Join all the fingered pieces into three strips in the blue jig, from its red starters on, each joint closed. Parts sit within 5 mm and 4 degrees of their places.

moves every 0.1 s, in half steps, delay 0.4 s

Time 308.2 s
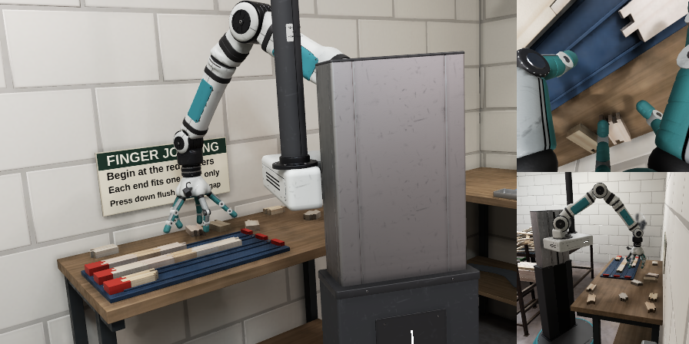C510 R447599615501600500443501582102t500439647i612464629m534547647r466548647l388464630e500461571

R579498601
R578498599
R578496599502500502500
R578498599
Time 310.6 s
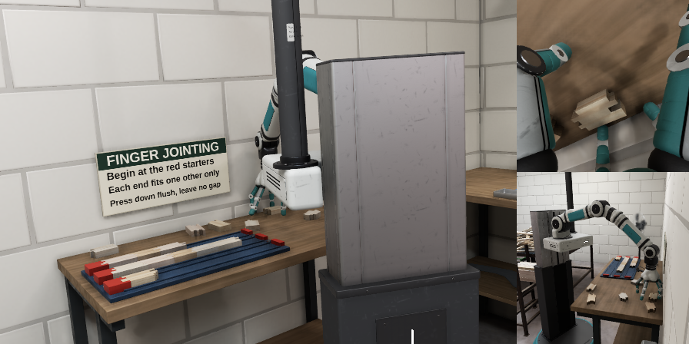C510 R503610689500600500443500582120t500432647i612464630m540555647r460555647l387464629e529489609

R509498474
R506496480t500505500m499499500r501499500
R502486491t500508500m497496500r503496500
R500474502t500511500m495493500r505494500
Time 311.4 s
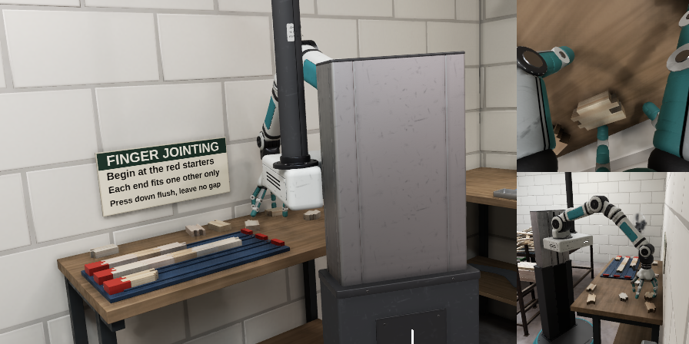C510 R504608683500600501443500582113t500437647i612464630m539553647r461553647l387464629e530482606

R505494505498502500500t500507500m493490500r507490500
R506492509t500509500m493491500r507490500
R506494511500504500500t500511500m497496500r503495500
R504494511t500511500m497496500r503495500
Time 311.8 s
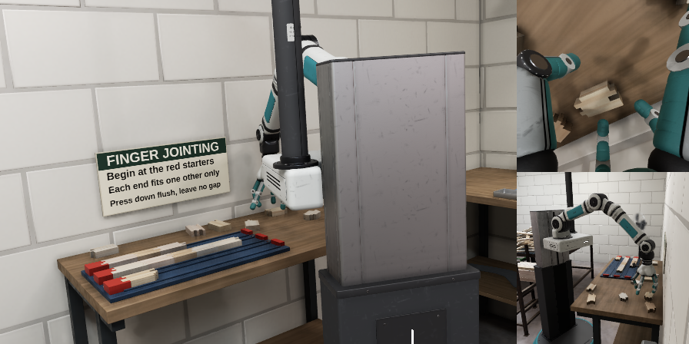C510 R504603683500600500443500582090t500445647i612464630m531542647r469543647l387464629e530479605

R504496511500504500500t500502499i500499500r502497499l501500500
R505496513t500502499i498500502m496495499r504495499l505501504
R506498511500504502500t500502500i501500499m499499500r501499500l499500499
R506498511t500504500i500501500m499499500r501499500l499500500
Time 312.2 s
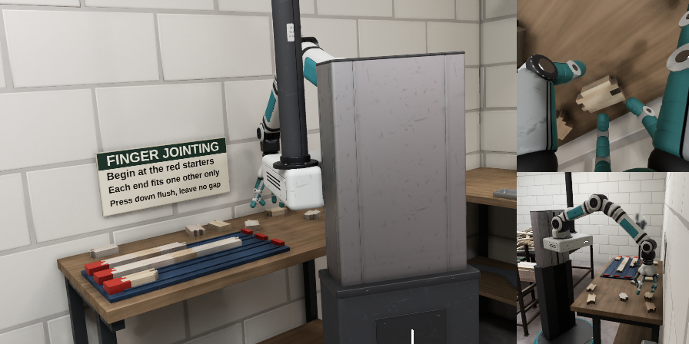C510 R505602686500600500445500584068t500456647i612464630m524533647r475534647l387464629e531480606

R504498511502504500500t500499500i502500498m501501500r500501500l497499498
R504498511t500501500
R504498511500502500500i504498496
R506498511500504500500
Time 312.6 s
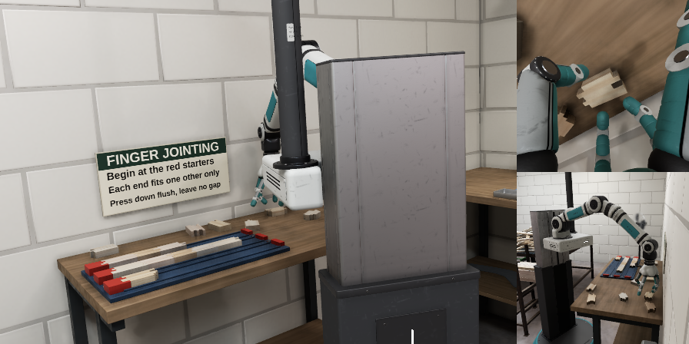C510 R506602689499600500447500585060t500460646i611464631m522530646r478530646l389464631e531483607

R505498507i503499497
Ri500500499
R502496500
hold
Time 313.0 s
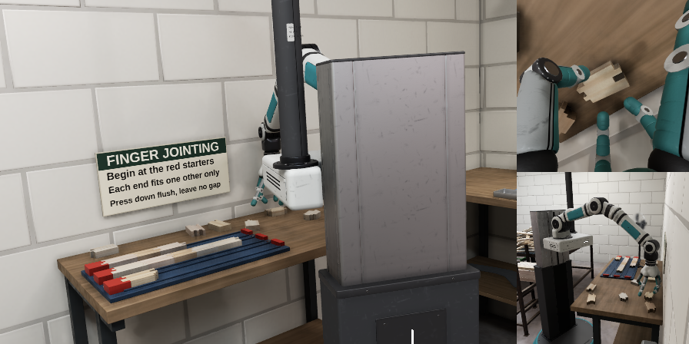C510 R506602692500600500449500586060t500462646i611464631m522530646r478531646l387463629e531485608

hold
Ri500500501
hold
R502500500500504500500i500500501
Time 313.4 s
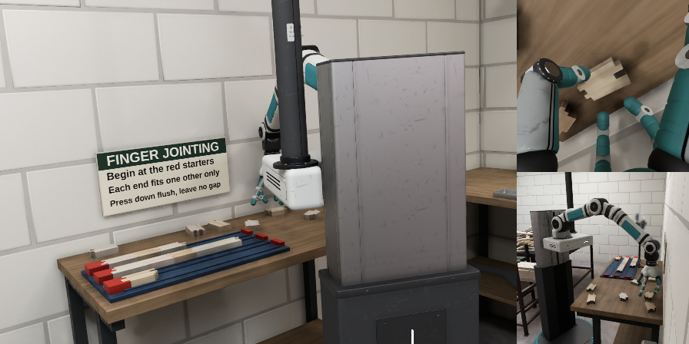C510 R506602692500600500450500587060t500462646i612464629m522530646r478531646l388463630e532486608

R502502500500510500500
R502506498500512502500
R502508498500510502500i501500499
R502514498500506500500
R502520500
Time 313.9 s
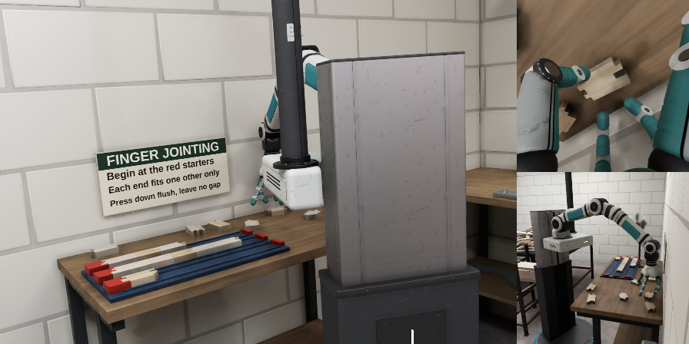C510 R506602693500600500451500587060t500462646i613463629m522530646r478531646l388463630e532486608

R502524498i502499498
R502524500t500501500i501499498m499499500r500499500
R502518498t500504500m497496500r502496500
R504510497t500508500m495494500r504493500
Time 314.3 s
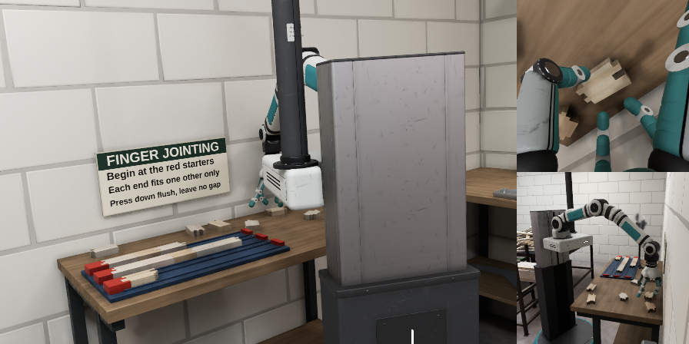C510 R506604693500600500458500591060t500462646i612464630m522530646r478531646l388463630e531488609

R504502497t500510500i501500499m494492500r506491500
Rt500501500m499499500r501499500
Rt500502499i499501502m499498499r501499499l502501502
Rt500502498i497501503l504501504
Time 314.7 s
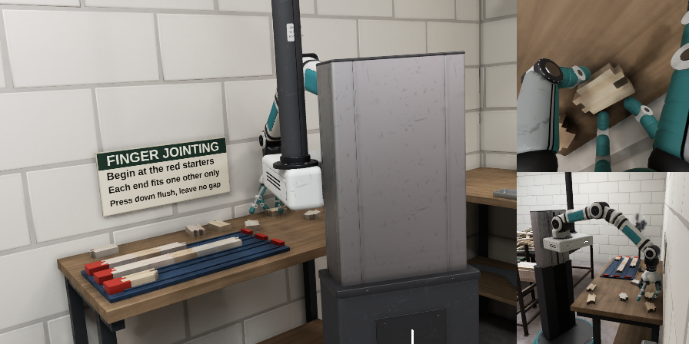C510 R506610693500600500458500591057t500463646i612464630m522529646r478530646l388463630e531492610

R502496500t500506499i494502505m498495499r502496499l505502504
R502484500i494502505l504501504
R502472498t500505499i494502505r502496499l503501503
R501458496i495502504l505502504
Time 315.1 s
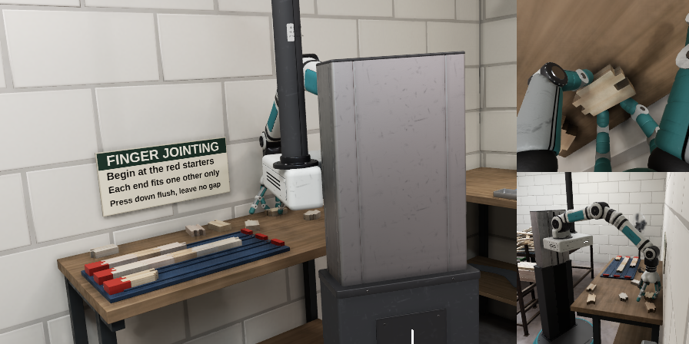C510 R506610693500600500458500591049t500467647i613463629m519526647r481526647l388464630e531492610

R499452494i494502504l503501502
R491454483i495501504l501500500
R481466465
R463480438500498500500
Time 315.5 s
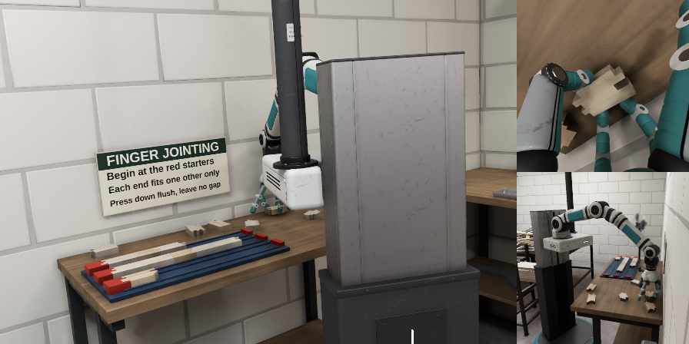C510 R506607693500600500458500591047t500468647i607466634m518525647r482526647l393465634e531490610

R447492415498496500500i500501500r501496499
R438496402498494500500i502500498
R435496397500494500500
R435496395500494500500i499500500
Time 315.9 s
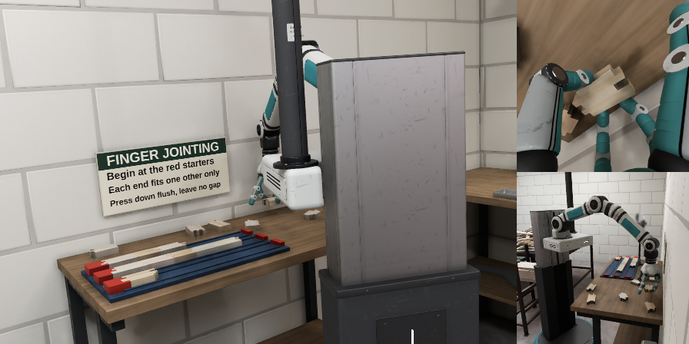C510 R504599689500600500458500591047t500468647i601467639m518525647r482526647l399467639e531481606

R435498395498494500500
R435498395498494500500
R435498395500494502500
R435498395500494502500
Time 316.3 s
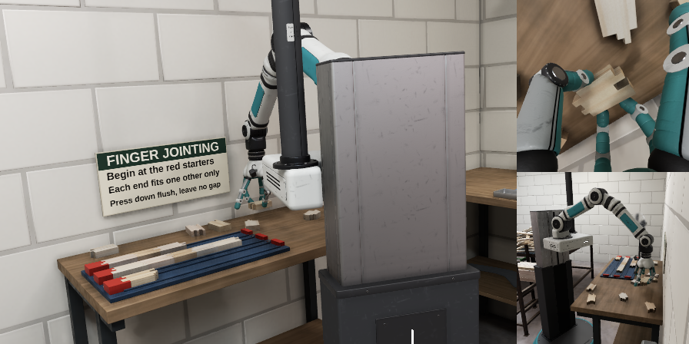C510 R491598669500600500454500589047t500468647i601467638m518525647r481525647l399467639e524470597

R435498395498494500500
R435498395498494500500
R435498397
R435500397498496500500
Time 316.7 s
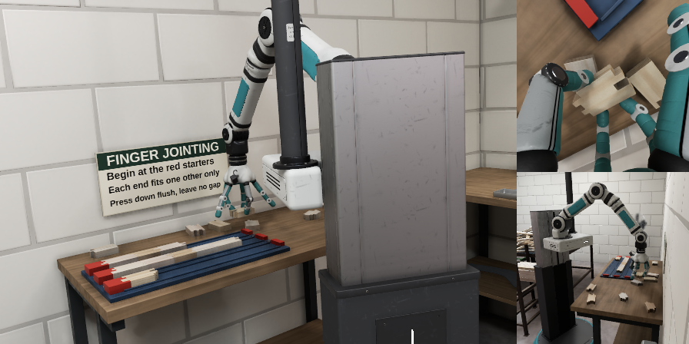C510 R476598646500600500450500587047t500468647i600468639m518525647r481525647l399467639e516462587

R435504398498494500500
R444504411500494502500
R458504429500496502500
R475502456m500495499r500496499
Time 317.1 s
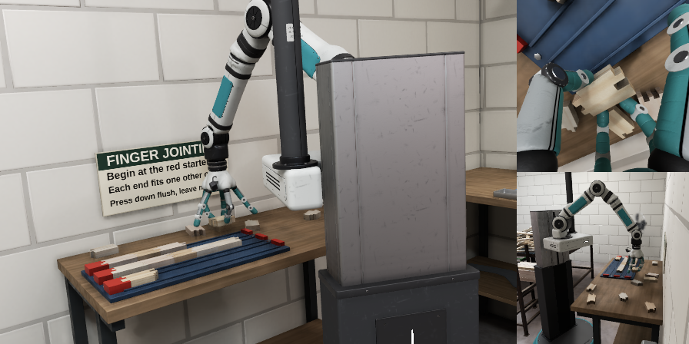C510 R461598623500600500447500585047t500468647i600468639m518525647r481525647l399467639e508458576

R490500478
R497498493
hold
hold
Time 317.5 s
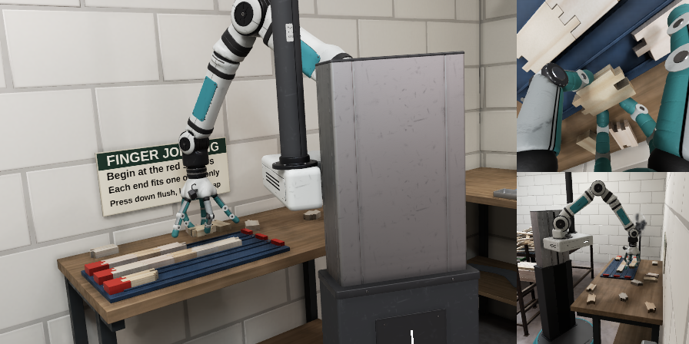C510 R448599604500600501444499583047t500468647i600468639m518525647r481525647l399467639e501457567

hold
R495500493498500500500
R485502487
R483504487498500500500
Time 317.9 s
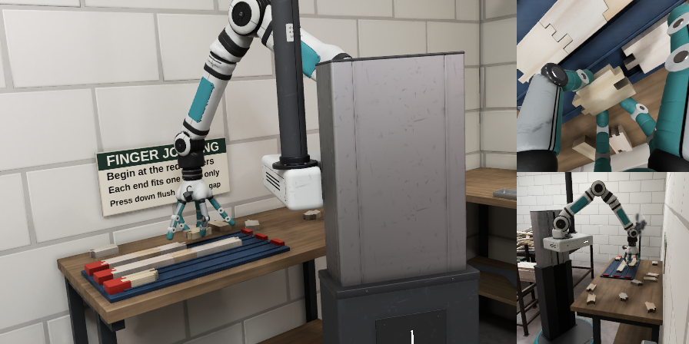C510 R446600602500600500444500583047t500468647i600468639m519525647r481525647l399467639e500457566

R490504490
R497508493
R499512496
R500516498
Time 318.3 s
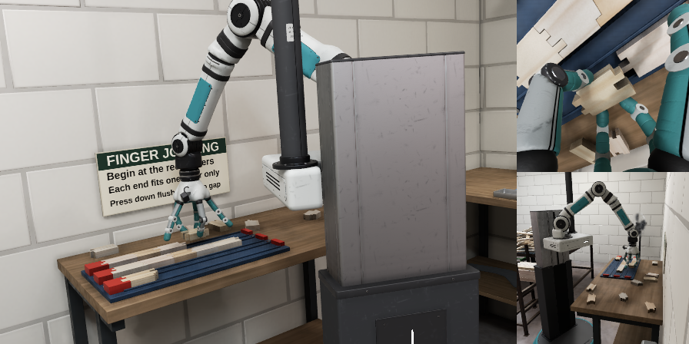C510 R444600600499600499444501583047t500468647i600468639m519525647r481525647l399467639e499458566

R502516498
R502518498
R502516498
R500510498
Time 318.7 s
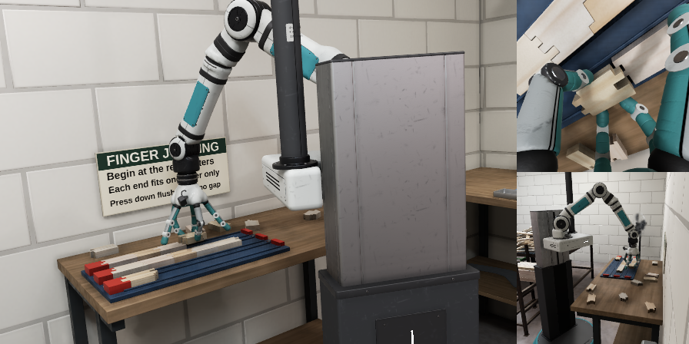C510 R443603599500600498444501583047t500468647i600468639m519525647r481525647l399467639e497460566

R499504496
hold
hold
hold
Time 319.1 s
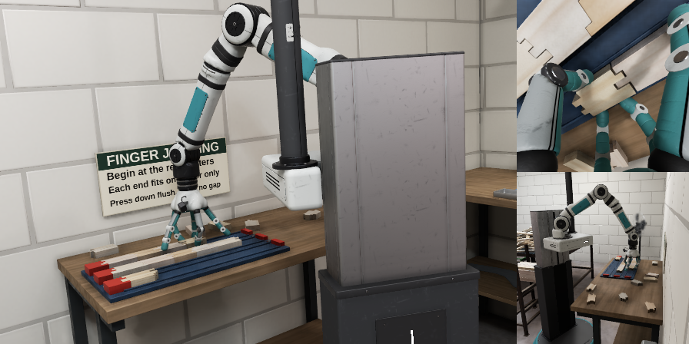C510 R442607599499600498444501583047t500468647i600468639m519525647r481525647l399467639e495462567

R502498498t500503499m499498499r500498500l497499498
R502496498t500500501m500500501r500500501l499500500
Rt500499500m501500500r500501500
R502496500m501501500r499501500
R502490500t500499499r499501499l501500501
R502482500m501501500
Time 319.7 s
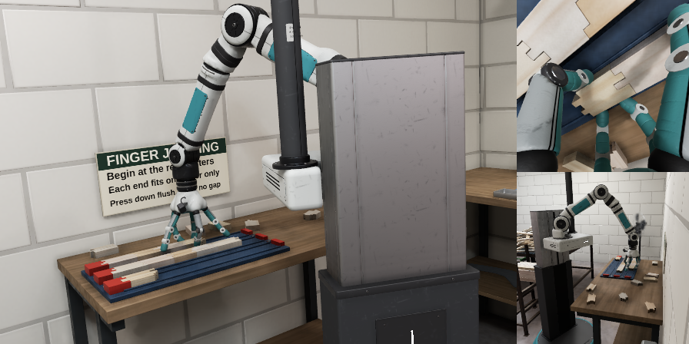C510 R442607599499600498444501583047t500468647i600468639m518525647r481525647l399467639e495463567

R502472500t500495500i501500499m503504500r497504500l500499500
R502466502t500493500i507498495m505507500r495507500l494498495
R503468516t500490500i509497494m507509499r494509500l491497493
R503476534500498500500t500490500i508497494m507510500r493509500
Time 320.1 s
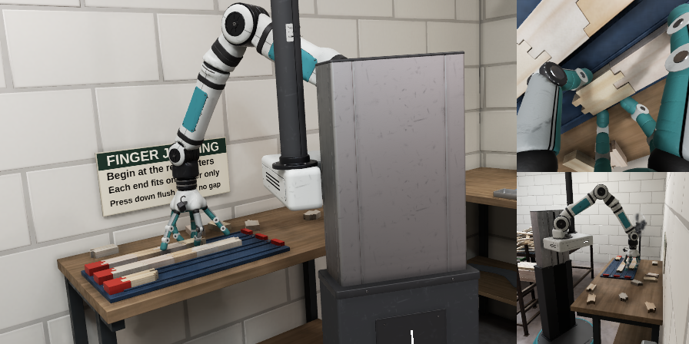C510 R442606599499600498444501583050t500466647i600468639m519526647r480527647l399467639e495462566

R500486561500494500500t500489500i506498495m507510500r493510500l495499496
R498494584502492500500t500489500i504499496m507510500r493510500l496499496
R499500598502492500500t500489500i504499497m507510500r493510500l496499496
R500502604502492500500t500490500m506509500r494509500
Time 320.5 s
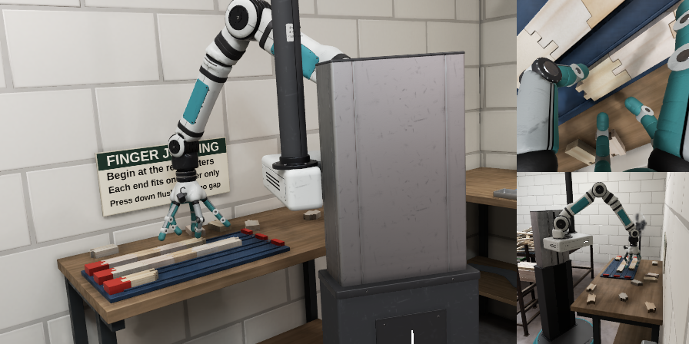C510 R442600601499600498444501583067t500457647i607465634m524533647r475534647l395465636e498459566

R502504606502492500500l494498495
R501506602502492500500r498503500
R501508587502492502500
R500508571502494502500
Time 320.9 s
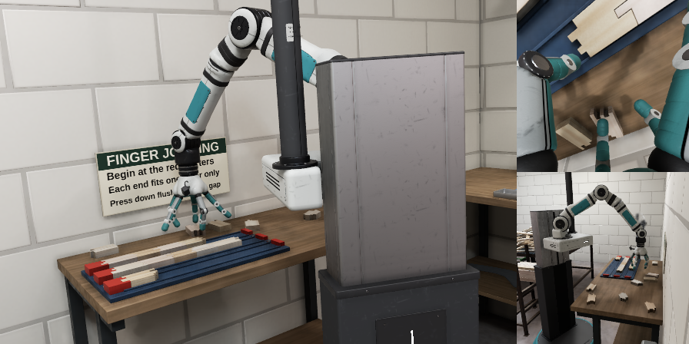C510 R441599620500600499439501579095t500444647i612464630m532545647r467545647l393465634e499464573

R501504545
R502502520
R501498504
hold
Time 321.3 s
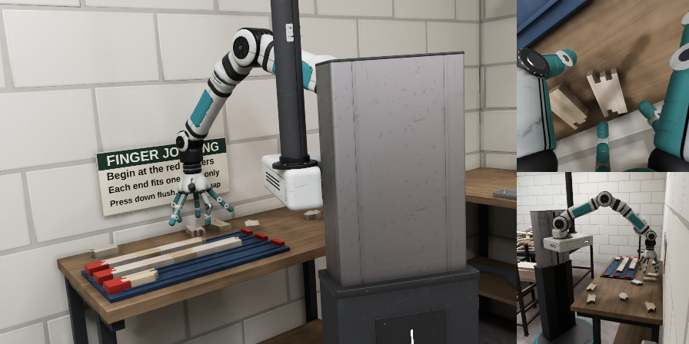C510 R441601641500600499434500576105t500439647i613464629m535549647r465549647l389464631e499475583

hold
R504498499500498500500
hold
hold
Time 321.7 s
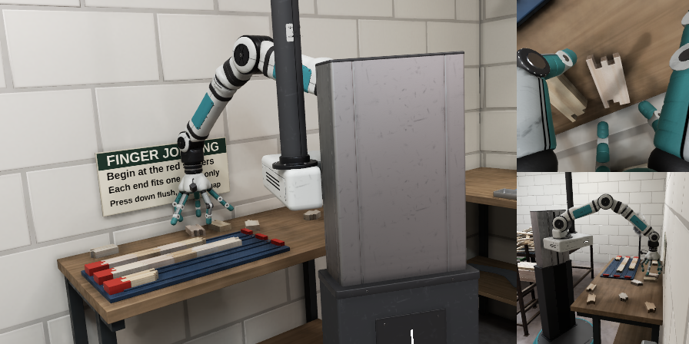C510 R441602646500600500434500575105t500439647i613464629m535549647r465549647l389464631e499479586

R500510498
R500522498
R502530500
R502528500
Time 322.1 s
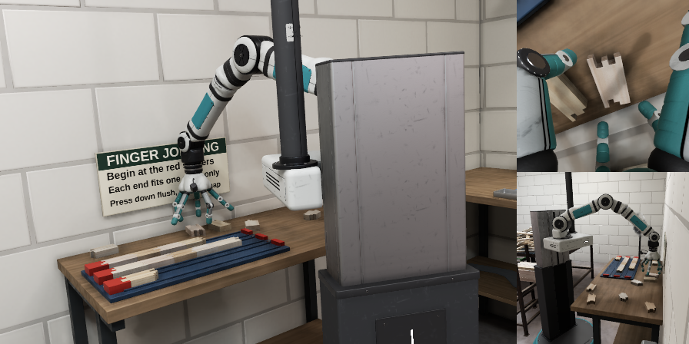C510 R441602646500600500433500575105t500439647i613464629m535549647r465549647l389464631e499479586

R502522500
R502512498
R502504489
R502500481
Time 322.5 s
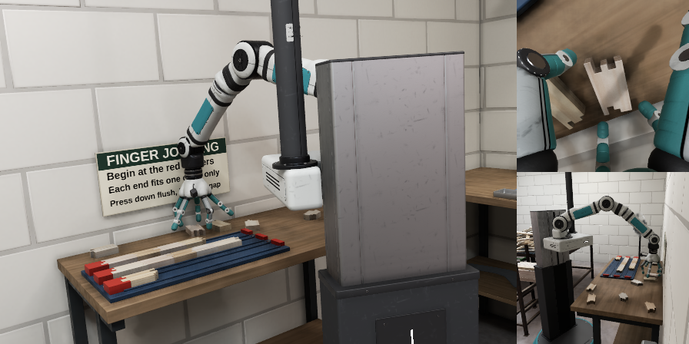C510 R441607646500600500433500575105t500439647i613464629m535549647r465549647l389464631e498482587

R499496474
R499496465
R499498462
R499498462
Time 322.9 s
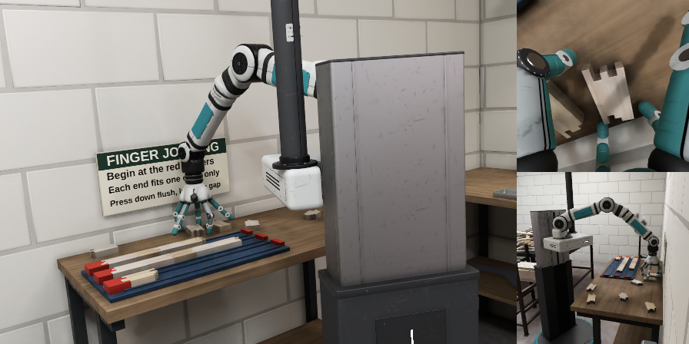C510 R441610645500600500433500575105t500439647i613464629m535549647r465549647l389464631e497484588

R499498462
R499498464
R500498469
R500494480t500501500m500499500r501499500
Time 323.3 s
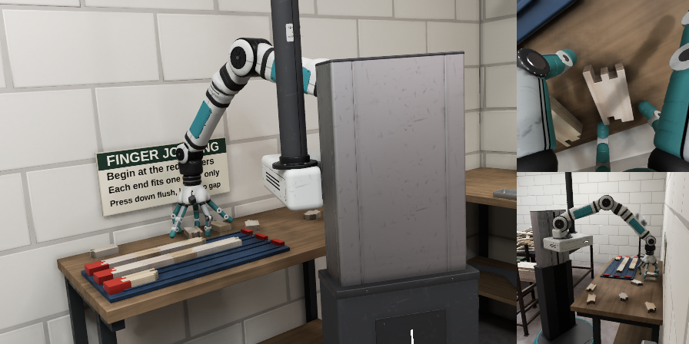C510 R440610638500600500433500575105t500439647i613464629m535549647r464549647l389464631e497481585

R502486489t500504500m498496500r503496500
R502474500t500508500m496493500r505493500
R503466504t500510500m494491500r506491500
R502464502t500511500m493491500r507490500
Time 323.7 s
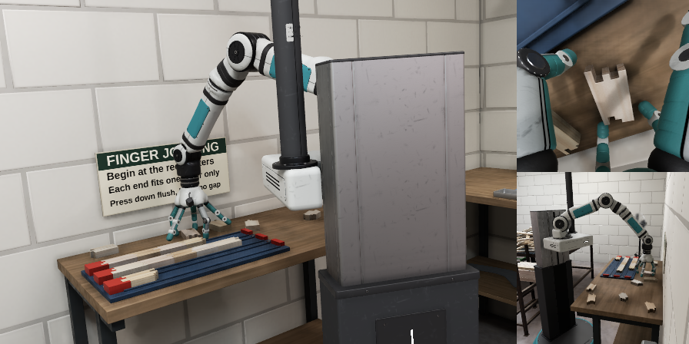C510 R439610631500600500433500575105t500439647i613464629m535549647r464549647l389464631e496477582

R502476500500498500500t500511500m493490500r507490500
R502488498500490500500t500512499m493490499r507490499
R500494498500474500500t500504499m498497499r502498499l499500499
R498492498500460500500t500505499i497501503m497496499r503497499l501501501
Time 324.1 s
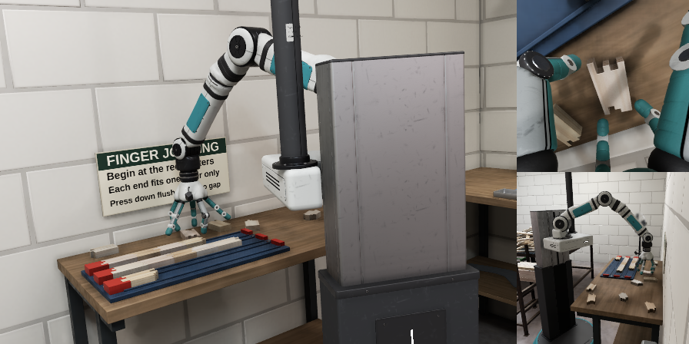C510 R439605631500600500433500575088t500448647i613464629m531542647r469542647l389464631e497474580

R498492498500446500500i500499500m498498500r501499500l498500498
R495494497500434500500t500502500i500500499m499499500r501499500l498499498
R493496497502428500500t500503499i499500501m498498499r502497499l499499499
R493498497502428500500t500501500i501500499m499499500r501499500l497499497
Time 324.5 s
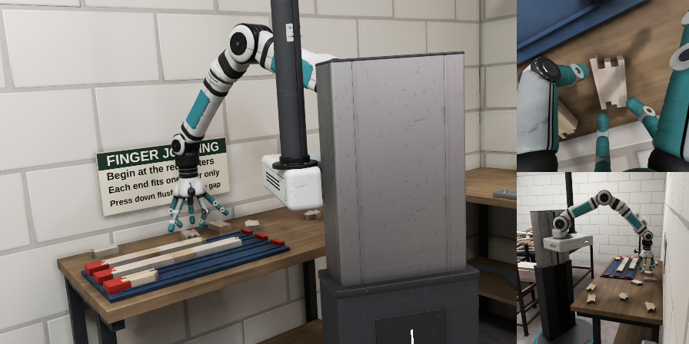C510 R439602631500600500424500565067t500459646i613464629m525533646r476533646l389464631e497473580

R495498497500428500500t500502500m499499500
R495496497500430500500t500502500i499500500m498498500r501499500l501500500
R496496499500440500500t500499501i502499498m500501501r499501501l498499498
R498498498500452500500t500499501i504499496m500500501r500499501l496499496
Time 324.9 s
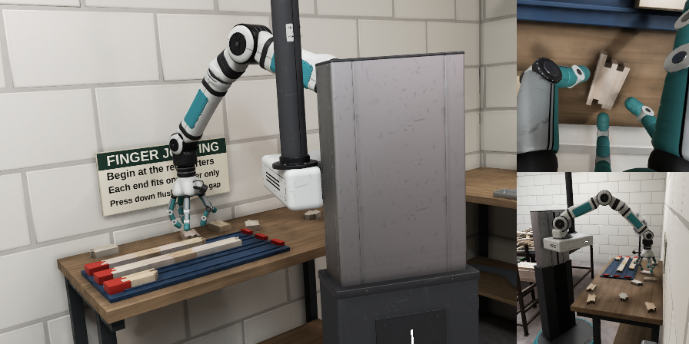C510 R437602631500600500402500521061t500462646i610464632m523531646r477532646l390464632e497473579

R500498498500468500500i503499498l497499498
R500496498500484500500i504499496l496499496
Ri502499498l497499497
R502498498l498499498
